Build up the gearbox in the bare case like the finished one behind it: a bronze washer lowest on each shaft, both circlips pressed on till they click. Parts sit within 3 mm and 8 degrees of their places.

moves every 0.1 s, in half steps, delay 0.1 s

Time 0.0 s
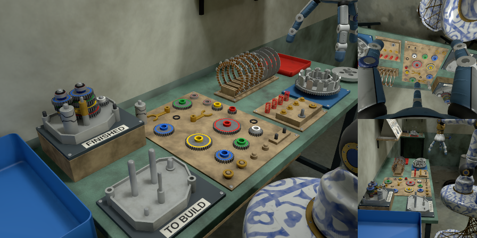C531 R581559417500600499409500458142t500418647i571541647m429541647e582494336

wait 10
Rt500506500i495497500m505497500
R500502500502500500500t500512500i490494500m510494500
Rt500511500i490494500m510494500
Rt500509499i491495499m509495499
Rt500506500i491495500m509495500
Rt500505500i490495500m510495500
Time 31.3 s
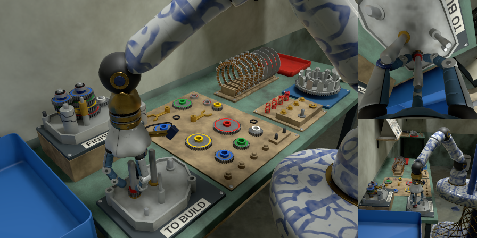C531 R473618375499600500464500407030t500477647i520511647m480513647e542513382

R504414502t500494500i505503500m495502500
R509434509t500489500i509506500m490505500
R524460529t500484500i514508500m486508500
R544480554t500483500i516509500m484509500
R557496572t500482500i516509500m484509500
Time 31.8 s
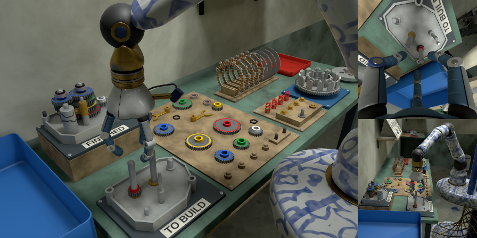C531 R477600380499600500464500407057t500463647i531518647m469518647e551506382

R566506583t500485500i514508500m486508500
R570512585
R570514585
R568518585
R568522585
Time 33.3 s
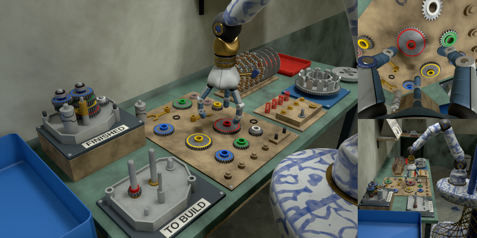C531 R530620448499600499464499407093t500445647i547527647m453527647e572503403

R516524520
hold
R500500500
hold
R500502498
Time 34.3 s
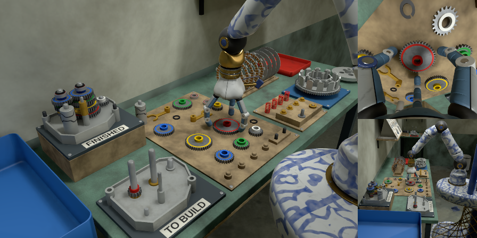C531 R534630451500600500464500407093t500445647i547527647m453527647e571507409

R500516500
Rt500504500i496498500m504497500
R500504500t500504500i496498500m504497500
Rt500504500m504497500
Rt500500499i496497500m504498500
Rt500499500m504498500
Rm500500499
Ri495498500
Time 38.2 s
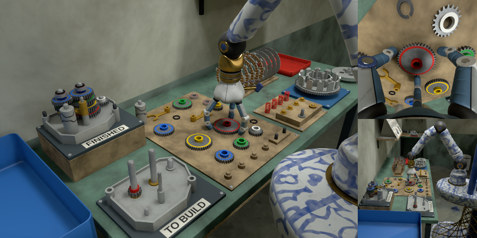C531 R534632451500600499464499407093t500445647i547527646m453528646e570508411

R500462500
R500470500
hold
hold
R500502500
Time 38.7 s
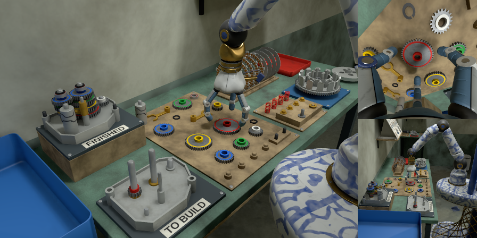C531 R534624451500600500464500407093t500445647i547527646m453528646e572505407

R500514500
R498526500
R498530500
R500528498t500503500i497499500m503498500
R502522500t500505500i495497500m504497500
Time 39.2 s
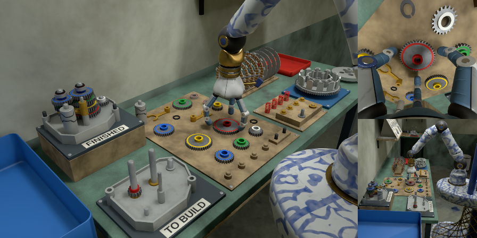C531 R534629451500600500464500407093t500445647i547527646m453528646e571507409

R502516500t500505500m504497500
Rt500505500i495497500m504497500
Rt500505500i495497500m505497500
Rt500501500
Rt500499500m505498501
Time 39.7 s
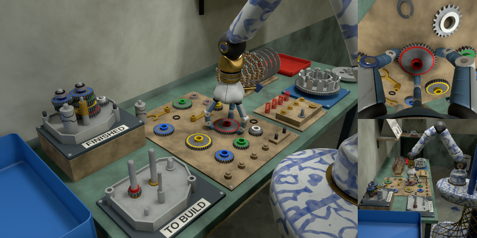C531 R534632451500600500464500407082t500451647i543525646m457524646e570508411

Ri495498501
Ri495498501m501500500
Rt500503499i497498500m503498499
Rt500509499i490494499m511494498
Rt500515498i483490497m518490497
Rt500515498i480489496m520489496
R498500502
R498480500
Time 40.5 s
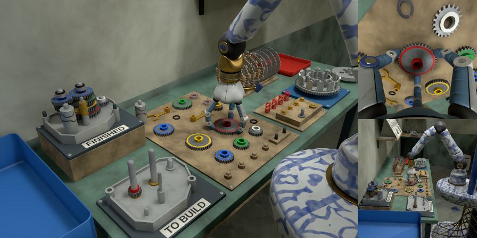C531 R534632451500600500464500407077t500453646i540523646m460524646e570508411

R495458493
R481438473
R462428453
R448432437
R443442426
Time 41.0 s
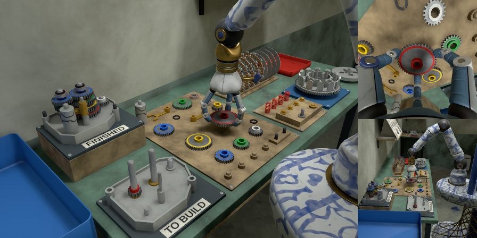C531 R529621445500600500464500407077t500453646i540523646m460523646e572503403

R439452422
R436456419
R434460417498500502500
R436464417
R434468417
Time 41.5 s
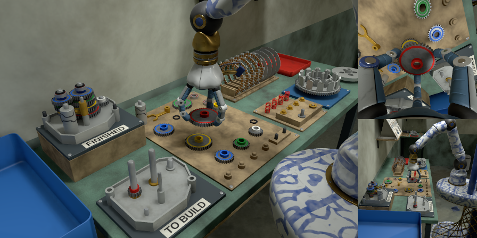C531 R513608423500600501464501407077t500453646i540523646m460523646e572499391

R434470417
R434474417
R434476415
R434480415
R436484417
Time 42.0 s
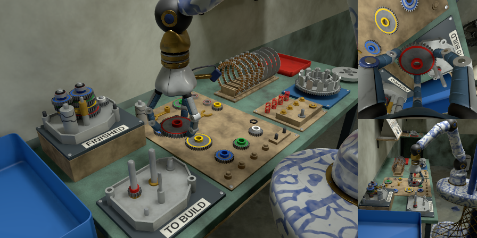C531 R495601400500600501464501407077t500453646i540523646m460523646e566500386

R448494433
R462504453
R481504475
hold
hold
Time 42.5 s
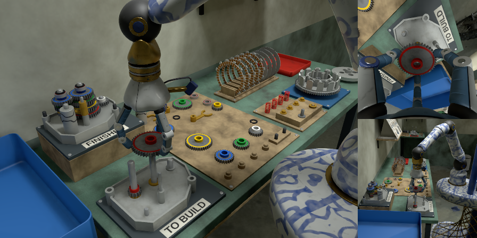C531 R483600384500600500464500407077t500453646i540523646m460523646e557503384

hold
R502504500
R502512500
R500516500
R500518500
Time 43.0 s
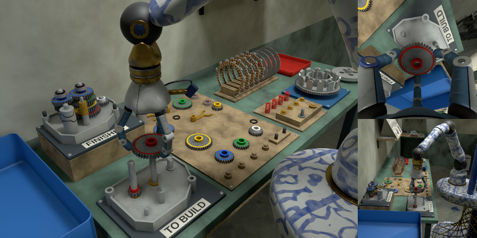C531 R483602384500600500464500407077t500453646i540523646m460523646e557504384

R500532500e486508496
R500550500
R500558500
R500558502
R502558500
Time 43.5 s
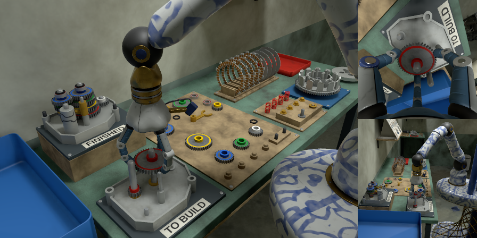C531 R483613384500600500464500407077t500453646i540523646m460523646e552507384

R500556500
R500536502
R500514502
R502502500i480491496
hold
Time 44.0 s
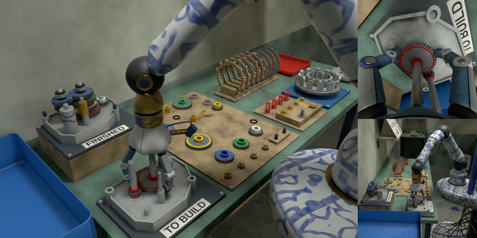C531 R483625384500600500464500407077t500453646i540523646m460524646e546511386

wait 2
R500500500t500507499i490495499m510494499
R500498500t500499500i500499500m501500500
R500496500i501500500m499500500
R500492500t500498500i501501500m499501500
R500476500t500498500i501501500m499501500
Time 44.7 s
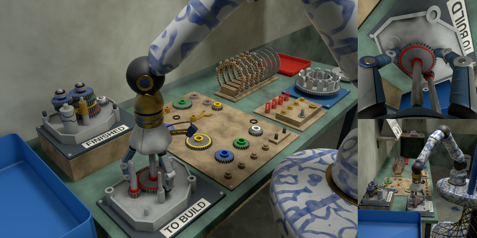C531 R483625384500600500464500407081t500451647i541524647m458524647e546511386

R502456500t500497500i502502500m498501500
R502428500t500497500i505503500m496502500
R502410500i504502500
R502416500
R507436505t500503500i497498500m503498500
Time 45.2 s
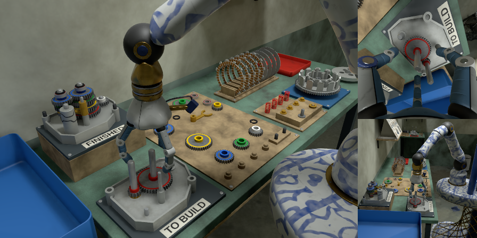C531 R483608384499600500464500407088t500448646i545526647m455526647e553506384

R526462521500502500500t500509500i492495500m508495500
R548486538500504500500t500512500i490494500m510494500
R566502553500506500500t500512500i490494500m510494500
R577508562500508498500t500512500i490494500m510494500
R582512565500508498500t500503499i495497499m505497499
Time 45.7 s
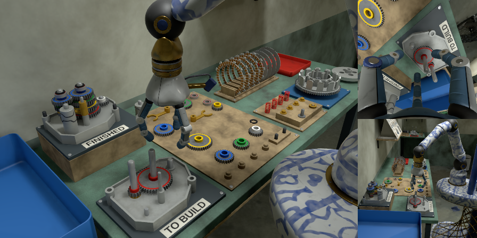C531 R495602394499600500461500408064t500461647i535520647m465520647e564500383

R582516565500508498500t500501500i499499500m501499500
R582518565500510500500t500501500i499500500m501500500
R582520567500510500500t500507499i493496498m508496498
R580520565500510498500t500501500i498499500m502499500
R581522563500508498500t500502500i497498500m503498500
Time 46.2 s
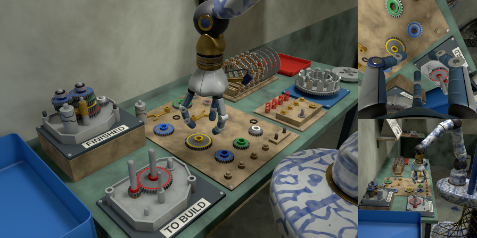C531 R517606412499600500453499412049t500467646i528517646m472516646e576496383

R581524563502508498500t500507499i492495498m508495498
R580526565502510498500t500502500i497498500m503498500
R580528565500510498500t500498501i502501501m498501501
R581530563500510498500
R577536560502508498500
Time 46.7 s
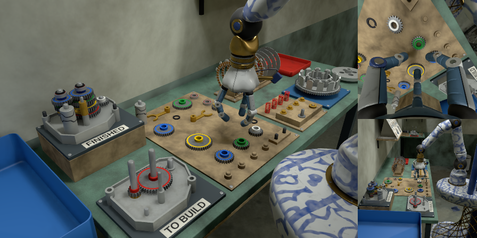C531 R539614430499600499445499416045t500468646i526515646m474515646e581496387

R573540558502506498500
R557540546502506498500
R539538529
R518524514
R503506504500500500500
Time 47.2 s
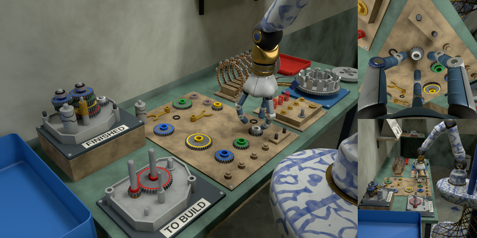C531 R554624442500600500441500419049t500467647i528516647m472516647e581499397

hold
hold
R500514500e487504506
R500528500
R498530500
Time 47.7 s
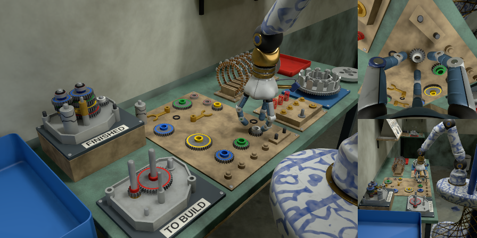C531 R554627442500600500441500419049t500467647i528516647m472516647e580499398

R498528498t500503500i498499500m503498500
R500522498t500506500i496497500m505497500
R500514500
R500506500t500506500i496497500m505497500
Rt500506500i496498500m505497500
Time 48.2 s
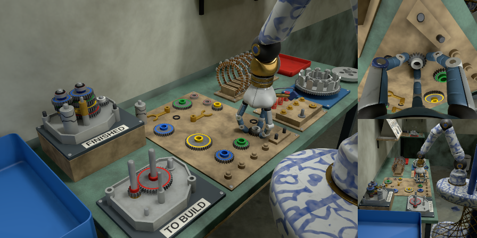C531 R554632442500600500441500419040t500472647i525514647m476514647e577502403

Rt500501500i496498500m505497500
R500504500i498499500m500500499
Rt500507497i493496497m507495496
Rt500513495i487493494m514492493
Rt500517493i482490491m519489491
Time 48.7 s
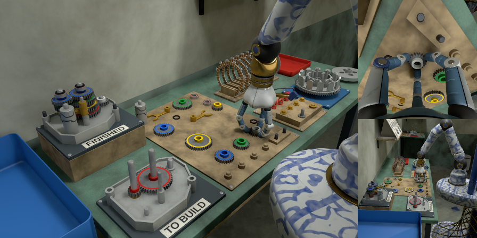C531 R554632442500600500441500419035t500474647i523513646m478512646e577502403

Ri483490492
R500500500t500515494
R498484498m517490492
R493466493
R471460478
R446462463
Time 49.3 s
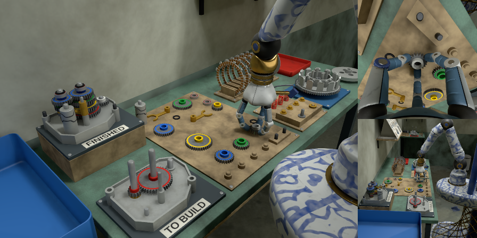C531 R554629442500600500441500419033t500476646i522513646m479512646e578501400

R428468450
R417472441
R411478438
R409480438
R409484436
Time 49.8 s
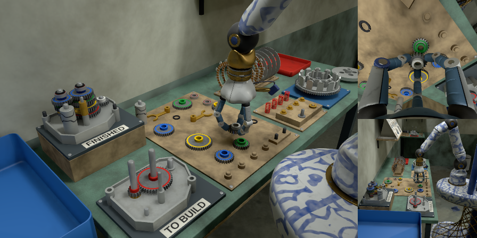C531 R534621428500600501441501419033t500476646i522513646m479512646e575498391

R410486434
R409488436
R409490436
R409492438
R413494439
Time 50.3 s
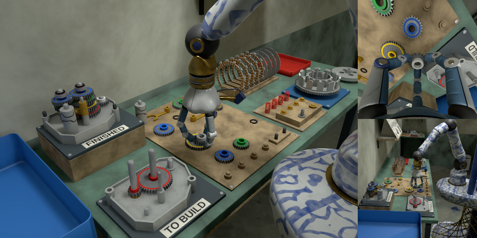C531 R509617410501600501441501419033t500476646i522513646m479512646e566500387

R426498446
R445500459
R469500478
hold
hold
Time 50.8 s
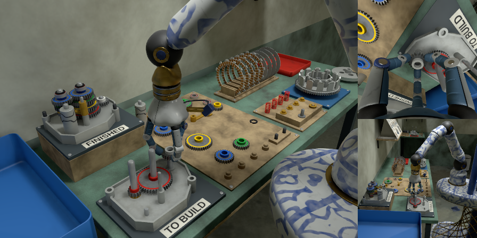C531 R492617397501600501441501419033t500476646i522513646m479512646e556505386

hold
R502508502500500502500e495500495
R502516502
R500518500
R500518500
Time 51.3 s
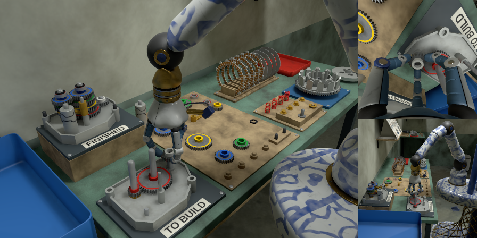C531 R492618397499600500441500419033t500476646i522513646m479512646e555505386

R500518500
R500520500
R500516500
R500510500
hold
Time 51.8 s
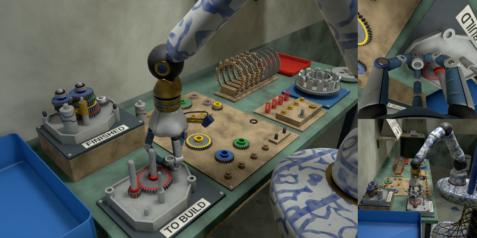C531 R492624397499600500441500419033t500476646i522513646m479512646e552507386

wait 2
Rt500507498i491494497m509494497
R500496500t500501500i499500500m501500500
Rt500499500i501500500m499500500
R500492500t500499500i501501500m499501500
R500478500t500498499i502501499m499501499
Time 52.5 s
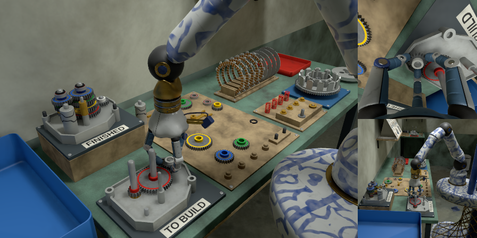C531 R492624397499600500441500419036t500474647i523514646m478513647e552507387

R504466502t500496500i503502500m496502500
R521468509t500496500
R542474517t500497500
R567480531t500498500m498501500
R588488539t500503500i499499500m502498500
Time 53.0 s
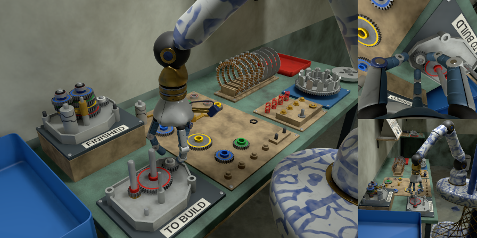C531 R496617399499600500441500419044t500470646i526515646m475515646e559503385

R597494543500498498500t500509500i494496500m507495500
R599496543t500511500i491494500m510494500
R599498545t500502500i496498500m501500500
R599500545500498498500t500504499i495497499m506497498
R599502543t500502500i499500500m502499500
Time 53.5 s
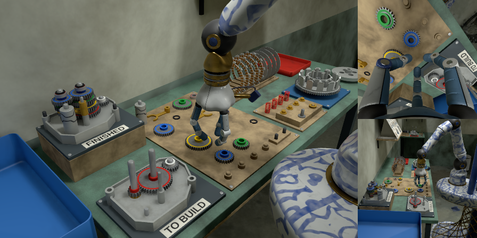C531 R522615411499600500442500419028t500479646i520511646m481511647e575496384

R599504543t500501500i498499500m502499500
R599506545500498498500t500506498i492495497m508496497
R599510545t500501500i499500500m501499500
R599512545t500501500i499499500m502499500
R595516542t500505498i494497497m506496497
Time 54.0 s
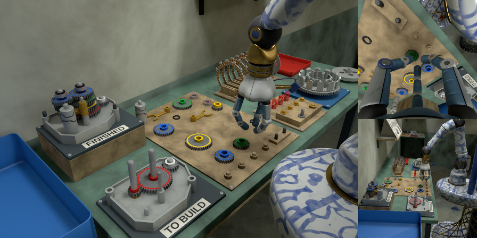C531 R549617423499600500443499418017t500483645i514508645m486508645e586494381

R574522534t500500501i499500500m501500500
R552524523t500505498i494496497m506496497
R527516513t500497502i504502503m495503503
R509504505
R502500500500498498500t500496502
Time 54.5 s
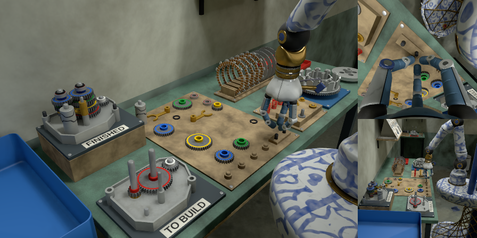C531 R566622431499600500443499418011t500485645i512507644m489506644e588495386

hold
hold
R498512502
R498526502502500500500
R500530502
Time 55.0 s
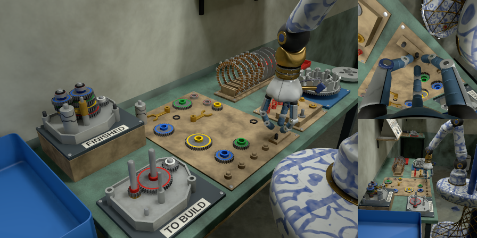C531 R567623431500600500444500417021t500482647i516509647m484509647e587495387

R502528500t500503500i498499500m503498500
R500522500t500505500i496498500m505497500
R500514500t500505500
R500506500t500505500i495497500m505497500
Rt500505500i495497500m505497500
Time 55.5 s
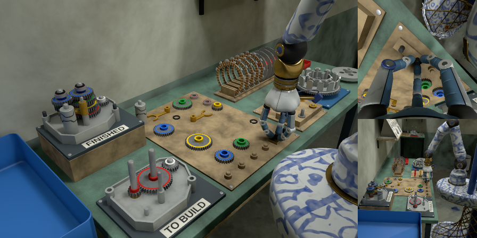C531 R567629431500600500444500417013t500486647i513508647m488507647e584497393

Rt500505500i495497500m505497500
Rt500501499i499499499m502499499
Rt500505497i493496495m508495495
Rt500510494i487492491m514492491
Rt500513492i483491489m517490488
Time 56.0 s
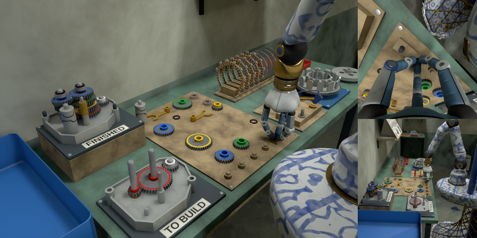C531 R567630431500600501444500417006t500489647i510506647m491505647e584497393

Rt500513493i484491490m516491489
R500498500t500514492i482490488m518490487
R500484500t500515492i480489487m520489486
R495468495t500516491i480488486m520488485
R478464483
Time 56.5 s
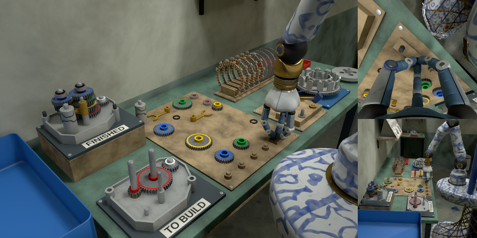C531 R566628431500600501444500417004t500490646i509505646m492505646e584496392

R460466469
R441470454
R428474445
R421480440
R419484439
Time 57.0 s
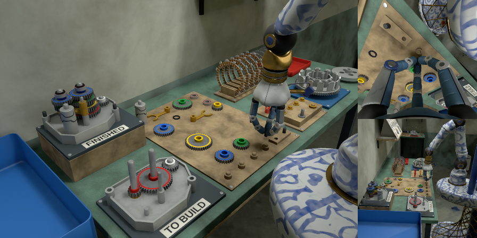C531 R554619422500600501444501417004t500490646i509505646m492505646e587494381

R419486439
R419488437
R419488437
R419490437498500502500
R419492437
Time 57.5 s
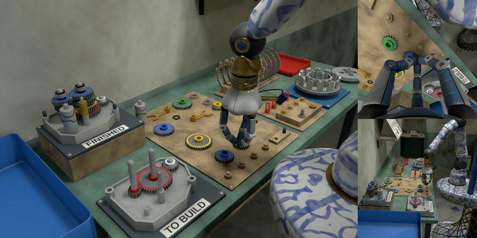C531 R533615405501600502444502417004t500490646i509505646m492505646e583494378

R419494437
R421494440498500502500
R423496442e454514498
R436500450
R450502461
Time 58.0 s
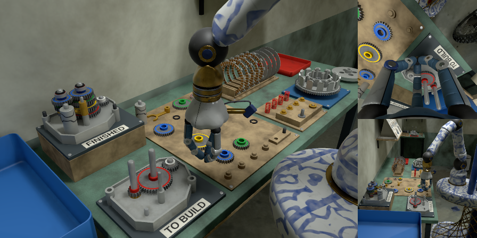C531 R511614388501600501444501417004t500490646i509505646m492505646e571497379

R474502481
hold
R500500500
hold
hold
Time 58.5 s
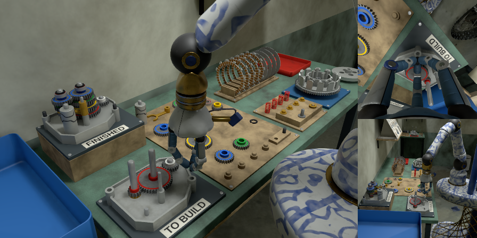C531 R505614382500600501444501417004t500490646i509505646m492505646e566498379

R502508500498500502500
R502516498
R502520500
R500520500
R500514500
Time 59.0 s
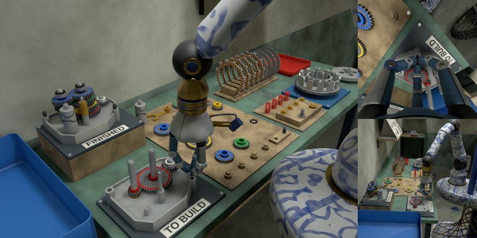C531 R505618382499600500444499417004t500490646i509505646m492505646e565499380

R500510500
R500508500
R500506500
hold
hold
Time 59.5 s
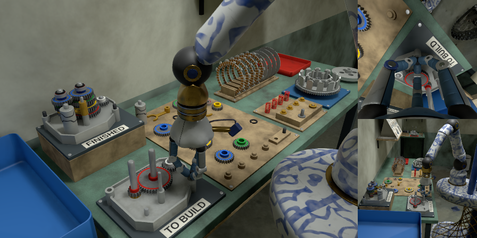C531 R505620382499600500444499417004t500490646i509505646m492505646e563500380

R500500500
hold
Rt500518489i476487483m523486482
R500502500t500522486i472485478m528484477
R500506500t500523485i471484476m528483475
R500508500
Ri472484477
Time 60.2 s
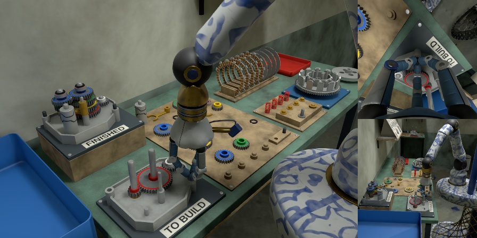C531 R505621382499600500444499417003t500490646i509505646m492504646e563500380

hold
R502506500
hold
R500506500
hold
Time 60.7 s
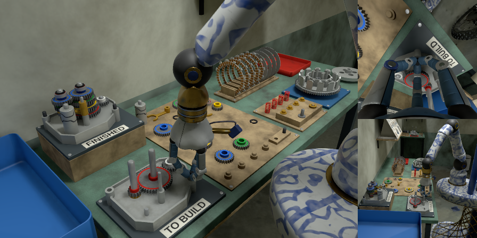C531 R505621382499600500444499417003t500491645i509505645m492504646e562500380

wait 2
R502504500500500498500t500512494i485491490m516491490
R502502500t500501500i499500500m501500500
Rt500499500i501500500m499500500
R500502500t500498500i501501500m499500500
R500498500t500498499i501501499m499500499
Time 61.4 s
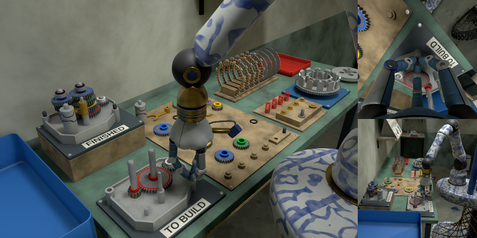C531 R505621382500600500444500417006t500489646i510506646m490505647e562500380

R500490500
R502480500
R502474500
R502482500m500501500
R500494500t500499501i501500501m498501501
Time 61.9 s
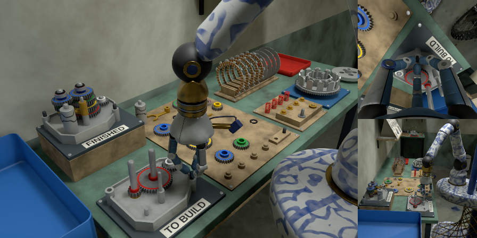C531 R505618382500600500444500417009t500487645i511507645m489506646e565499380

Rm498502501
Rt500500501i500500501m501499500
Rt500504500i497498500m504498500
Rt500504500i496498500
Rt500504500i496498500m504498500
Rt500504500i496498500m504498500
